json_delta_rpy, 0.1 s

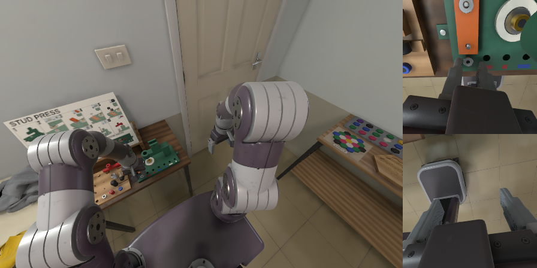R 276 -309 195, 0 0 -100, 0 -100 0, 94. L 431 90 30, 0 0 -100, -22 -98 0, 26. Base. Camera 7 -41 734, 54 -33 -77, -52 -86 0

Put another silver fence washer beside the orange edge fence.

{"left": {"position": {"x": 0.6, "y": 1.0, "z": -0.8}, "rotation": {"roll": 0.0, "pitch": 0.0, "yaw": 1.8}}}
